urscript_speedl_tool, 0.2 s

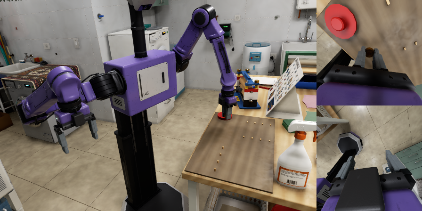R -293 392 618, 0 100 0, -72 0 -69, 94. L 329 589 1084, 0 100 0, 33 0 -94, 24. Base. Camera 661, -4 42 91, 100 9 0

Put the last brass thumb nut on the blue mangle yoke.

speedl(in_tool([0.000, 0.000, 0.000, 0.00, 0.00, 0.00]), a=5) # right
rq_move(0) # right
speedl(in_tool([0.145, -0.086, -0.139, 0.00, 0.00, 0.00]), a=5) # left
rq_move(213) # left
set_base([0.000, 0.000, 0.00])
